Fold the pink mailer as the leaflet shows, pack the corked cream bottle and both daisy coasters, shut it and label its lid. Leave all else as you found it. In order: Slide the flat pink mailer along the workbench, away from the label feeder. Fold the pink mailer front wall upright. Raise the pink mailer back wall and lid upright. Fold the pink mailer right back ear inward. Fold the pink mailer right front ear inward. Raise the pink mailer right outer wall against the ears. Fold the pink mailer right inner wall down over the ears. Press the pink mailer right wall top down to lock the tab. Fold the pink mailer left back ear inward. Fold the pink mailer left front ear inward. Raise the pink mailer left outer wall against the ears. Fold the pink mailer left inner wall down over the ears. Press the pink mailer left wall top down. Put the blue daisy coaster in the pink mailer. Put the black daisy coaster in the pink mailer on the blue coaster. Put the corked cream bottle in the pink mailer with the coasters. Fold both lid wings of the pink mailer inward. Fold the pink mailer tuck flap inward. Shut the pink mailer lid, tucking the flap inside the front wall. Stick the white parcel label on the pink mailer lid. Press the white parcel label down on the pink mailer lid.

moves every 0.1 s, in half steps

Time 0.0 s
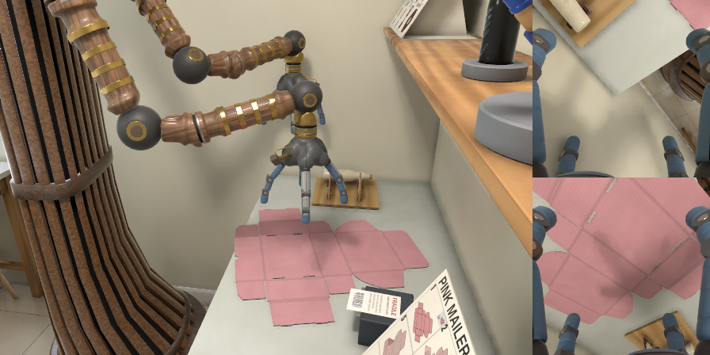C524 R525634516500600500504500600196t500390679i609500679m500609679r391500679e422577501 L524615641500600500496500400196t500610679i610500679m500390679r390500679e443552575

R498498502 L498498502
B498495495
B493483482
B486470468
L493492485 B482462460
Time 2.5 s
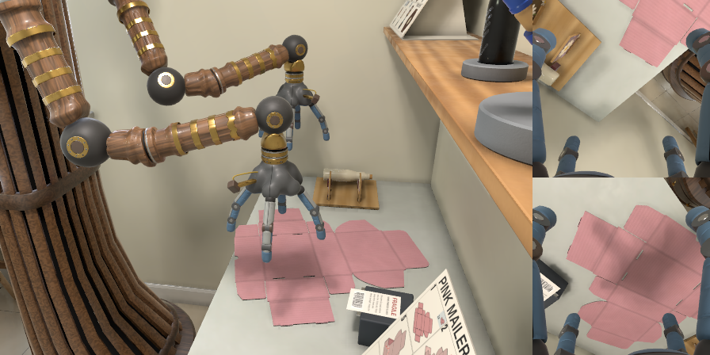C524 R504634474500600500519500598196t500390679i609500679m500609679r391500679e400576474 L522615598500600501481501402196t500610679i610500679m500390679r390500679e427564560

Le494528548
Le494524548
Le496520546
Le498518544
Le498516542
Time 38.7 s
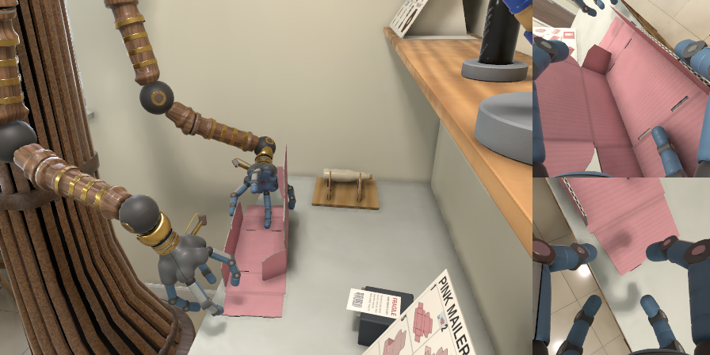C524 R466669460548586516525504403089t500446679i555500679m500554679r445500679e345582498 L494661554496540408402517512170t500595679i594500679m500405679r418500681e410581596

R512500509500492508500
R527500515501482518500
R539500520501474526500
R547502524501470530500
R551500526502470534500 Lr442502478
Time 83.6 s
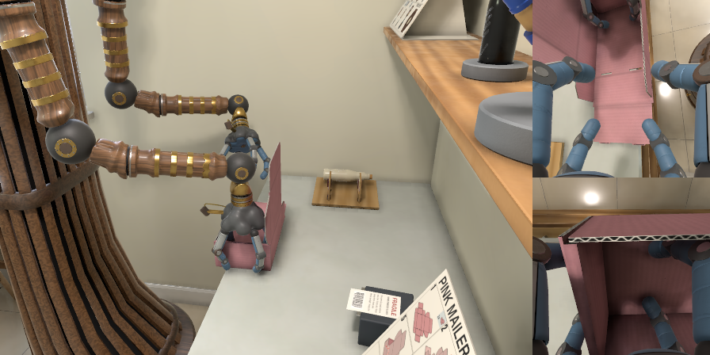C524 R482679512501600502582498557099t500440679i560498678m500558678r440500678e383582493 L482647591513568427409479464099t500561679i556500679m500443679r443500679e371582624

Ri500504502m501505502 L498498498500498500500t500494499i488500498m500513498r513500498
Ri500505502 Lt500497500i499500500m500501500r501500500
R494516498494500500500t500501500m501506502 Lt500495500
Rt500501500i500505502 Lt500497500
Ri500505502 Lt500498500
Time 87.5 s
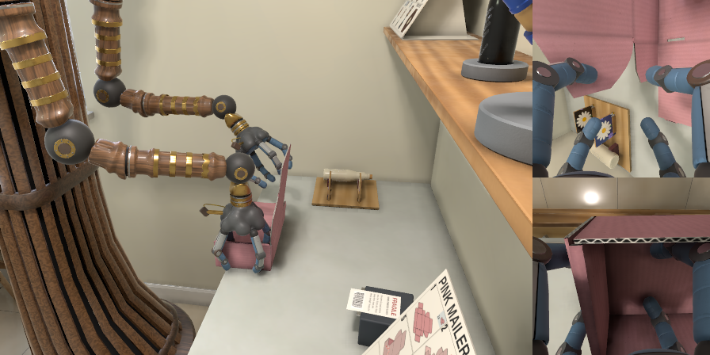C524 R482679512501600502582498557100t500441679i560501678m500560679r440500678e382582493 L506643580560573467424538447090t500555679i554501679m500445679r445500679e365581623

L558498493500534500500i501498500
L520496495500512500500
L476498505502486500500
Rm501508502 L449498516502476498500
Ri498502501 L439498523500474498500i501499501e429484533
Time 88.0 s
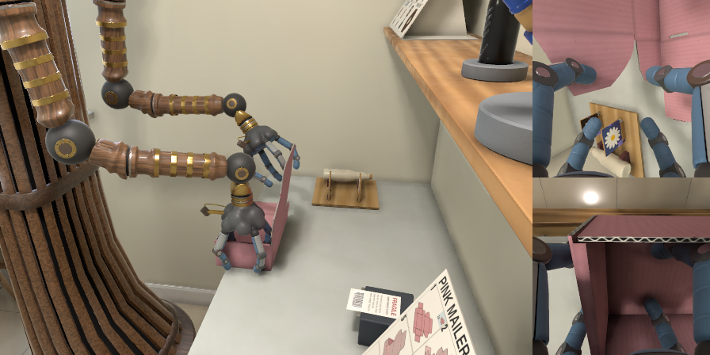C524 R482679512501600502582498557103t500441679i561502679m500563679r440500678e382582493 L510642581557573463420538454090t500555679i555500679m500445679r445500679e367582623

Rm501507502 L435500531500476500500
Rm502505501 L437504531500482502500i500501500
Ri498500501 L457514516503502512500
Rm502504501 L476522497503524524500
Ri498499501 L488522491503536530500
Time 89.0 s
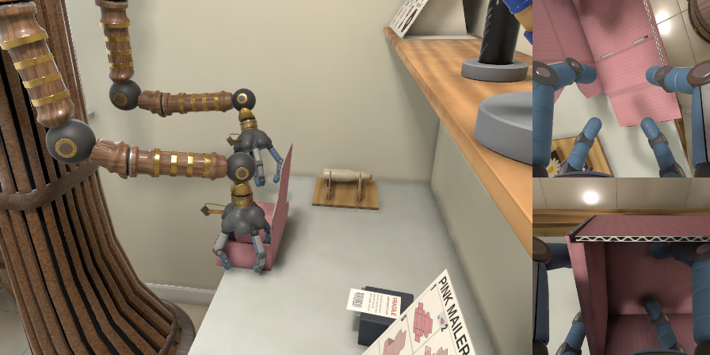C524 R483679512501600502582498557102t500441679i560501679m500562679r440500678e383582493 L493651585518589459402510480090t500555679i555500679m500445679r445500679e379584620

L499514486503530526500
L500510490503524520500
Rm502502501 L498504494503514512500
hold
Rm502502500
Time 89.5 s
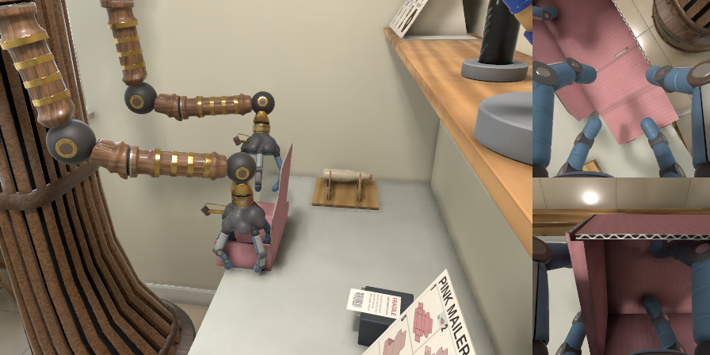C524 R483679512501600503582498556101t500441679i561500679m500561680r440500678e383582493 L491655583493591460400493501090t500555679i555500679m500445679r445500679e392584611

Ri497500500
Rm502501500
hold
L512512501498504498500
Rm502500501 L534532508496514494500
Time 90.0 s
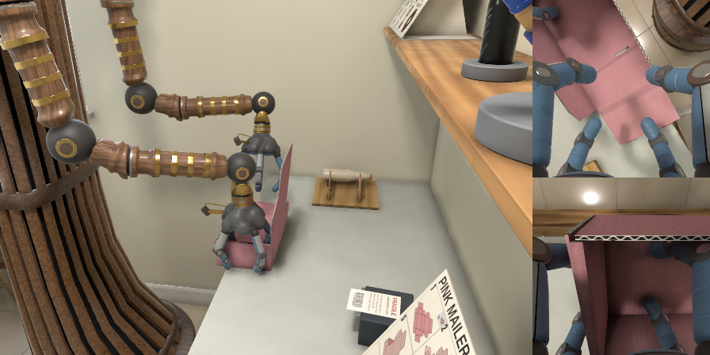C524 R483679512501600502583498556102t500441679i560500679m500561679r440500678e383582493 L492656583493591459400493503090t500555679i555500679m500445679r445500679e394584610

L550538510496522492500
Ri497499501m503499500 L556526505493528488500
L558516505491532486500
L556512505491532484500
Rm503499501 L540514494495524488500
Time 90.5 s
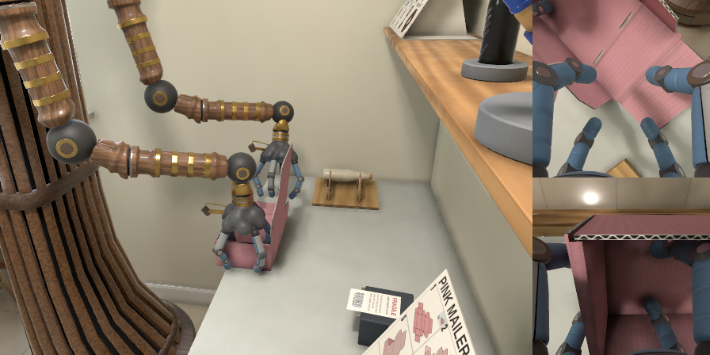C524 R483679512500600502583498556101t500441679i560500679m500561679r440500678e383582493 L508663585491588454405506530090t500555679i555500679m500445679r445500679e414580601

Rm503498501 L511518475500510494500
L492522460
Ri496500501 L486524457
L476514467502488504500
Ri496500501 L455500482505472514500
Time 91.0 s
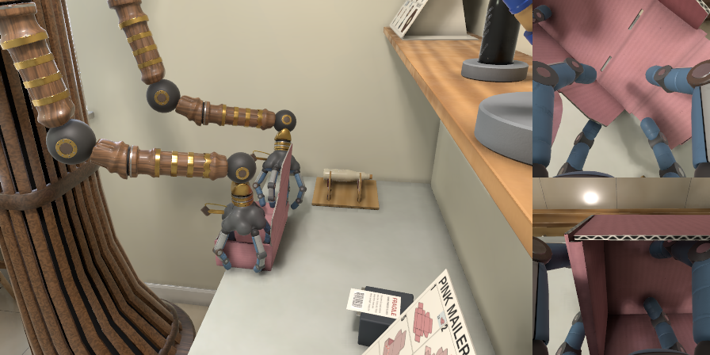C524 R483679512501600502583498556101t500441679i560500679m500561679r440500678e383582493 L507669576491588454405506531090t500555679i555500679m500445679r445500679e413580600

L445492488507460518500
Rm503498500 L451490482509458518500
Rm503497500 L461492474509458520500
L469494469509458520500m500502500
L472496465509460518500
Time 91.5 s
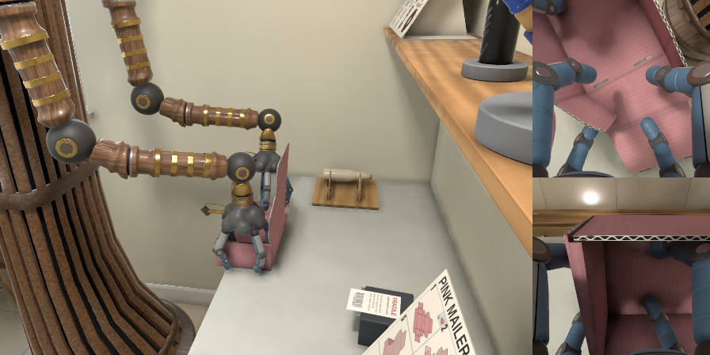C524 R483679512500600502583498556100t500441679i560500679m500560679r440500678e383582493 L495667571493591459401488491092t500555679i555500679m500443679r445500679e399583606

L474496459509460518500m500503499
Rm502497501 L474496449509462516500
Rr500500501 L469496435507470512500m501503499
L473496435502480508500
L485496445500488506500m501502500
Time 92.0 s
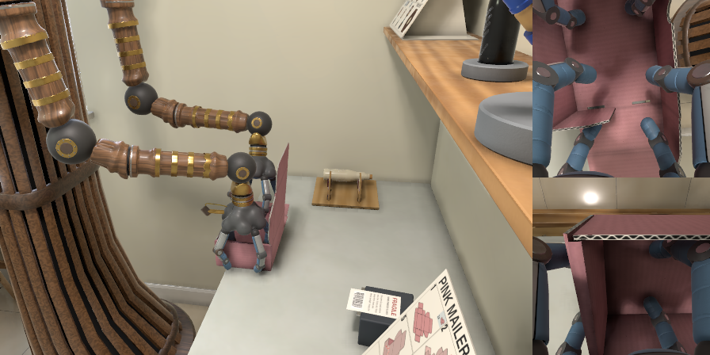C524 R483679512501600502582498557100t500441679i560500679m501560679r440500679e383582493 L489666558493593464411478461090t500555679i555500679m499445678r445500679e393584608

Rm501497500 L495486470502492504500
L498464502508494502500
L494448534512494499500
Ri496501500m501498500 L483444559514492499500m502501500
L467458576514494499500
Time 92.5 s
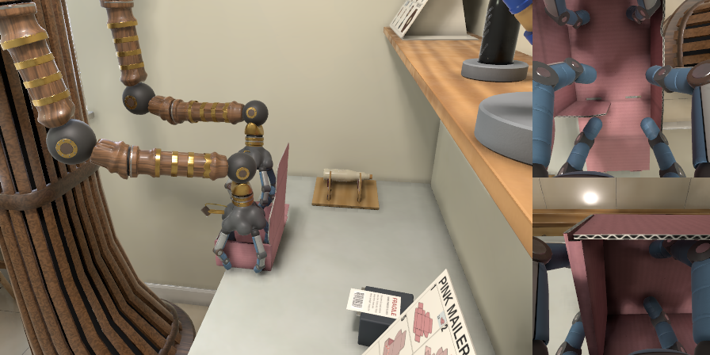C524 R483679512501600503582498557100t500441679i560500679m501560679r440500679e383582493 L486656560495596471415481451089t500555679i555500679m500447678r445500679e390584610

L454482584510496500500m500499500e452498554
Rm500497500r500500499 L446498589508496500500e447494563
Ri496501501 L444504589506498502500e443492561
L440508585506498502500
L431514577
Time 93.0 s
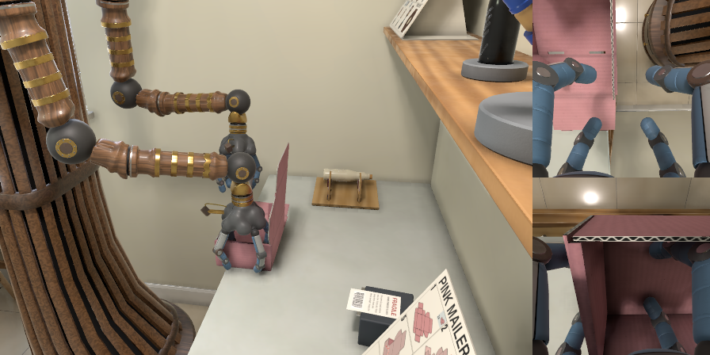C524 R483679512501600502582498557100t500441679i560500678m500560679r440500679e383582493 L472655584496598479417485446089t500555679i555500679m500446678r445500679e374582627

L433532561502500496500
L446556543499500488500
L471572525495500482500
Rr501500500 L502576508495500476500
L534558494497500482500
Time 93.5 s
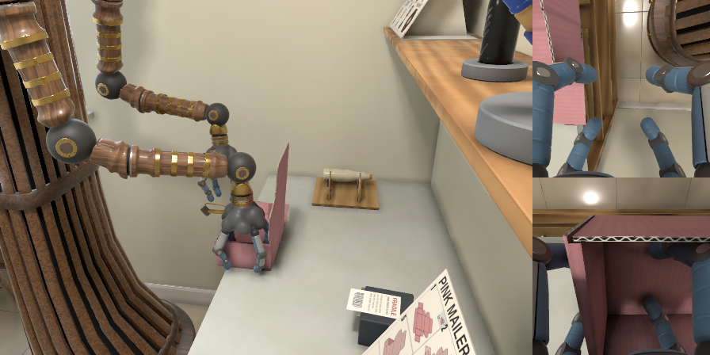C524 R483679512501600502582498557100t500441679i559500679m500560679r440500678e383582493 L462670595508597477416495447090t500555679i555500679m500446678r445500679e359577638

L561524487500500496500e551518470
L571500471502500508500e576526450
L562492451505500516500i500499500
L545490434505498518500
Rm501497501 L524490423505498516500i501498500
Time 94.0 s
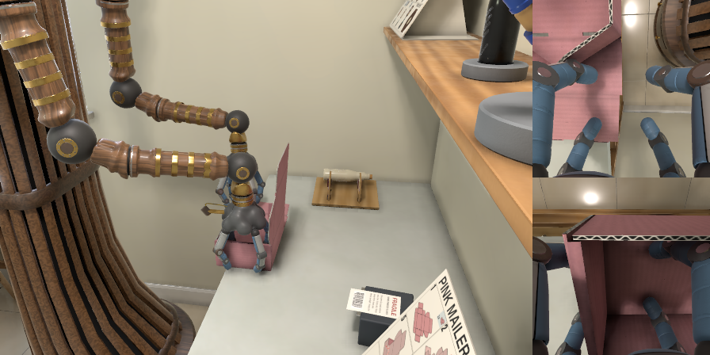C524 R483679512500600502582498557100t500441679i559500679m500560678r440500678e383582493 L477673587503597478416490447090t500555679i554501679m500446678r445500679e377583624

Ri497502501 L505492428505500512500
L493494442
Rr501501501 L491496478
L491496524
Ri497501501r500501500 L497494564498500500500i502501500
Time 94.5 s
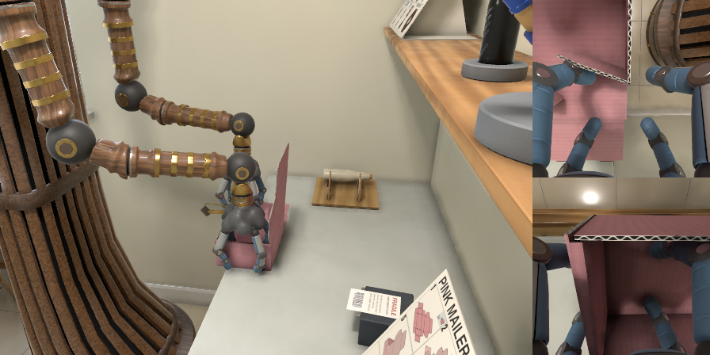C524 R483679512501600503582498557100t500441679i560500679m500560679r440500679e383582493 L477672575496598480417486446090t500555679i554499679m500446678r445500679e381584620

Rr500500499 L502492590496498496500i501502501
L516492593491490488500
L538492578485478479500i500501500e469494529
L551494564483472471500
L552496552481470469500
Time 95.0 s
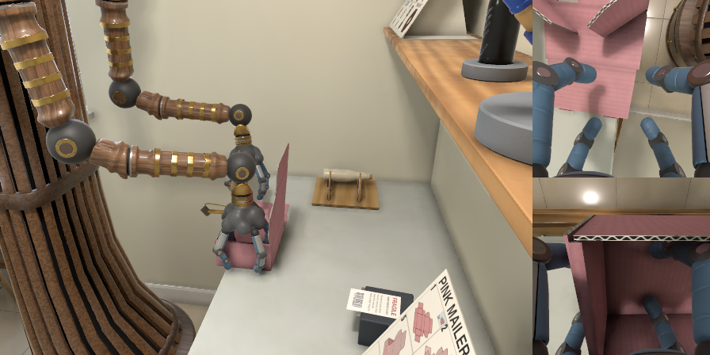C524 R483679512501600502582498557100t500441679i560500679m500560679r440500678e383582493 L483670597510595472422490438090t500555679i555500679m500446678r445500679e374582627

L546496542483472471500i499500500
L537496530487478475500
Rr500500501 L523500519491486482500
L508500506
Rm500496500 L502498498500498498500
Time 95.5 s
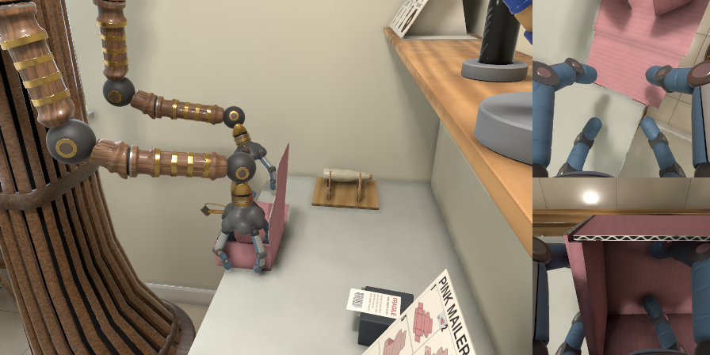C524 R483679512501600502582498557100t500441679i560500679m500560679r440500679e383582493 L494669607535586464435496425090t500555679i555500679m500446678r445500679e369581628

L500498496
hold
Ri498502501
hold
L498498496
hold
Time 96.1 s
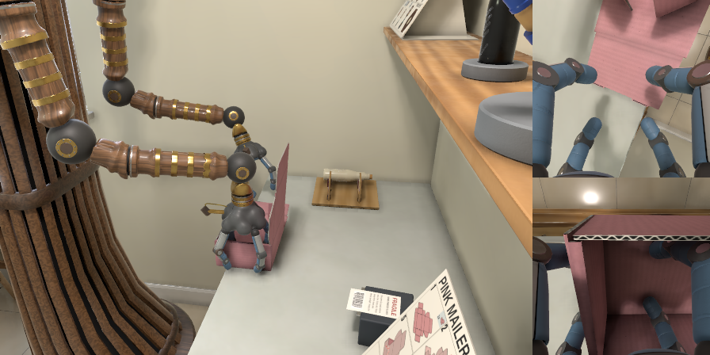C524 R483679512501600502582498557100t500441679i560500679m500560679r440500679e383582493 L494669606536586465435496424090t500555679i554500679m500446678r445500679e368581628

hold
hold
L493480480504504492500
L486460461509510482500
L480444447513514475500
Rr501500499 L477432435515516469500
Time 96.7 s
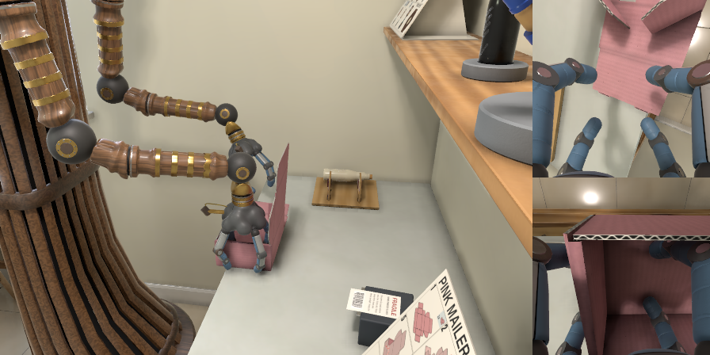C524 R483679512501600502582498557100t500441679i560500679m500560679r440500679e383582493 L492661599544584467430508429090t500555679i554500679m500446678r445500679e361579633

L479426429515518467500
L483428429515518469500
L501438436513516473500e480490511
Rm500497499r500501500 L525450445509512478500e508502500
L560472459505506488500
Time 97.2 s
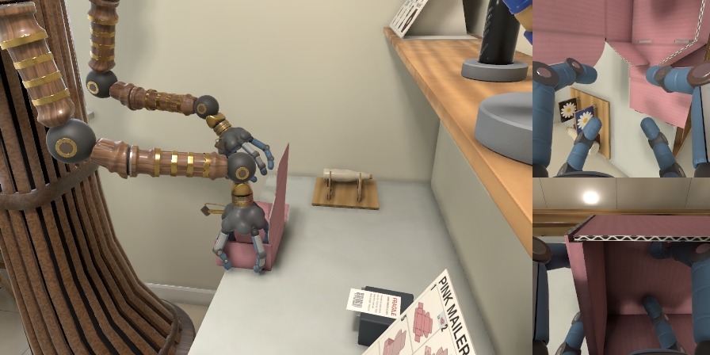C524 R483679512501600502582498557100t500441679i560500679m500560679r440500678e383582493 L492643581560574470427537443090t500555679i554500679m500446678r445500679e353576636

L585492478502504496500
L592502494500512500500
L586504506500522500500
Ri499501501 L576504501500532500500
Rm500499501 L560502493500536500500
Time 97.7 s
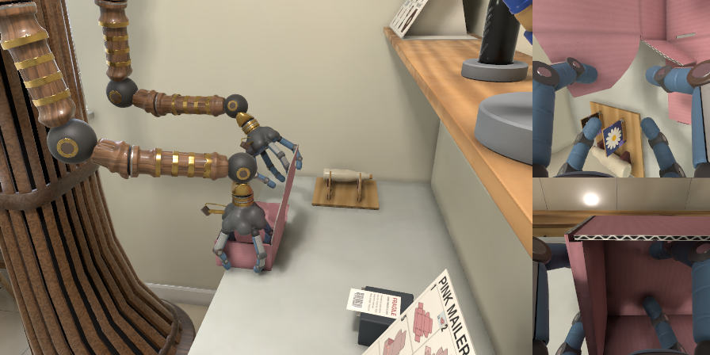C524 R483679512500600502582499557099t500441679i559501679m500559678r440500678e383582493 L516643579555573461419538456090t500555679i554501679m500446678r445500679e374582625

L520498495500514500500i501498500
Ri499500502r500500501 L478496505500486500500i502498500
Ri499501502m500500502 L453494518500476498500i503498500
L443494525500476498500
L437496529500476500500e434482543
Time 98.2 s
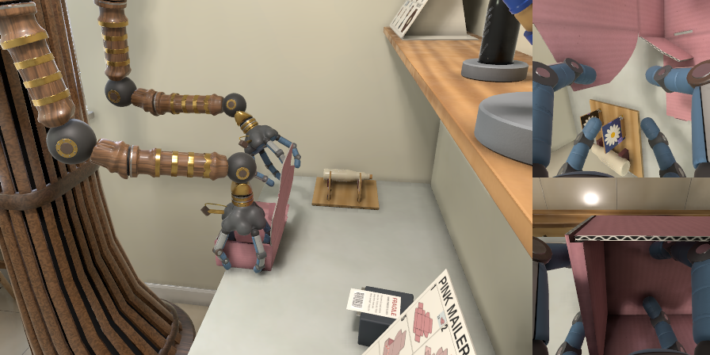C524 R482679512500600502582498557099t500441679i559501679m500559679r440500679e383582493 L511642582558573464422538451090t500555679i555499679m500446678r445500679e369581629

Rm500500501 L439500533500478502500i500501500
Rr501500499 L456526540495482512500i499501500
Ri500500501m500501501 L472554545487484525500
L480566549485484529500
L480566549485484531500
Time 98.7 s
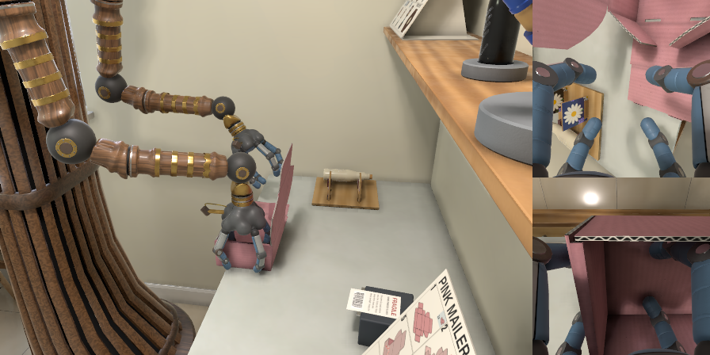C524 R483679512500600502582498557098t500441679i560500679m500558679r440500679e383582493 L500652594552579469428522435090t500555679i555500679m500446678r445500679e361579632

Ri500500501m499502501 L480566547485484531500
L478564547487486529500
L482552539489488523500
Rm499503500 L487536527493490516500
Ri500499501 L493518514498494510500
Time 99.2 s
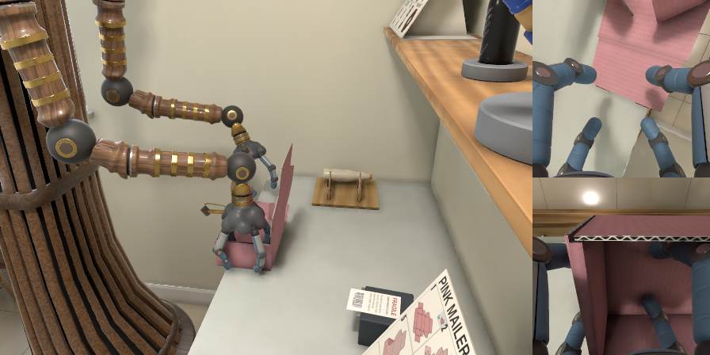C524 R483679512501600502582498557098t500441679i560500679m500558679r440500679e383582493 L494668606537586464434497425090t500555679i555500679m500446678r445500679e368581628

Rm499504500
Rm499504501r500500501
hold
Ri500499502m499504502 L500502498
L500512496
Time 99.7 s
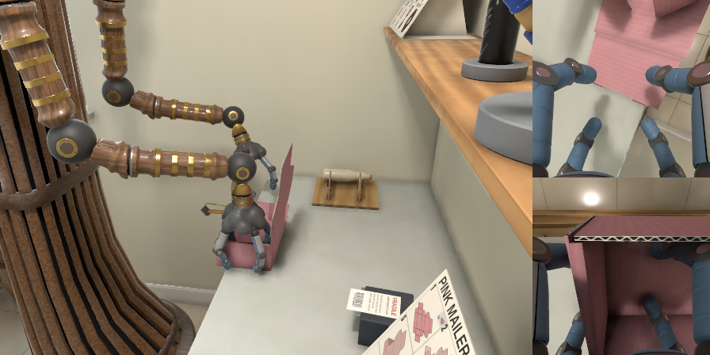C524 R483679512500600502582499557099t500441679i560501678m500559678r440500679e383582493 L494669606536586465435496424090t500555679i555500679m500446678r445500679e368581627

Rr500500499 L498526496
Ri500498502m499505502r500500499 L498538494
L498542490
L495526480
Ri501498501 L493506468e496498508
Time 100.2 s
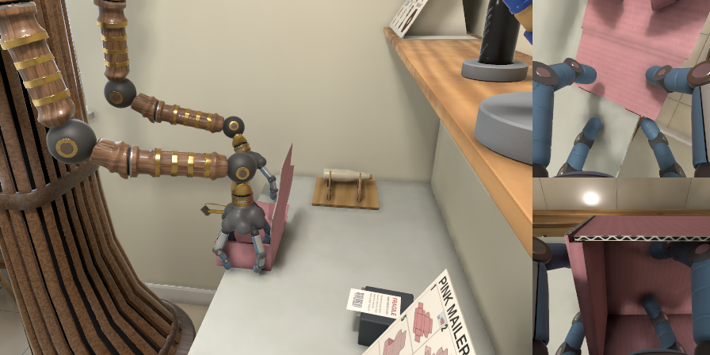C524 R483679512500600502582498557099t500441679i559500679m500558679r440500679e383582493 L494678605536586465435496424090t500555679i555500679m500446678r445500679e371582625

L490498462
Rm499506501 L492496464500500502500
L505488474507496518500
Rm498507501 L517482485514492533500
L526484489518494543500
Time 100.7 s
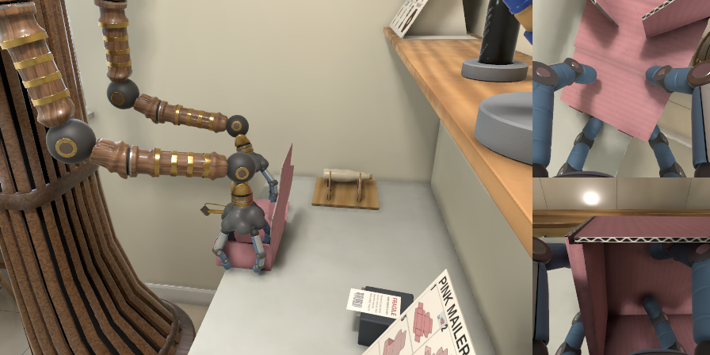C524 R482679512501600502582498557099t500441679i559501679m500559679r440500679e383582493 L493677596529590469437493423090t500555679i555500679m500446678r445500679e376583622

L528490489516500545500
L525494483512510539500
Ri501497502m499507502 L519496479507522532500r503500499
Rm500507502 L507492476499534514500
Ri502496502 L495490476492540496500
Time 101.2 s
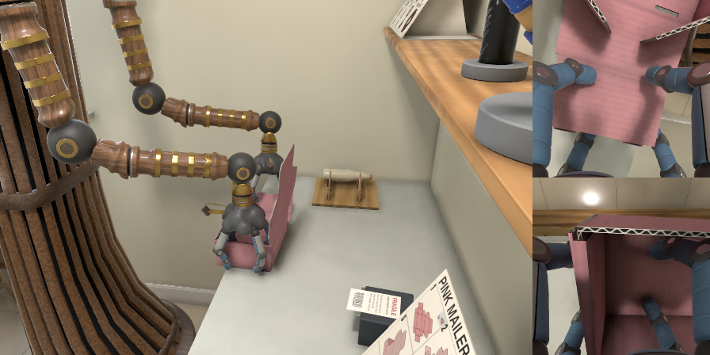C524 R483679512500600502583498556101t500441679i559501679m498561679r440498678e383582493 L498675592494597477431479431090t500555679i555500679m500446678r443500679e401583606

Rr500502501 L491492480492534490500r505500499
Ri502497501m502504501r500503500 L493494484494526490500
Rr501503500 L498496490496514494500r505500500
Ri503498501m503502501r502503500
Rm503501501 L500500496
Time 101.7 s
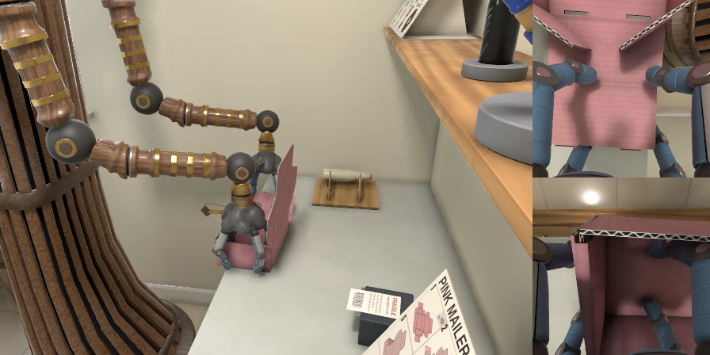C524 R483679512501600502583498556103t500441679i559499679m498563679r439499679e383582493 L497674589495596473418481447092t500555679i555500679m498443679r446500679e398583607

Rm503501501r502504500 Lm503503500
Rm503500501r502504500 L504500496
Rm503500501 L522500497496508502500m504504500
Ri502499502m504499501r502505500 L536500490492514502500
Rr503505500 L520502465492512502500r502499500
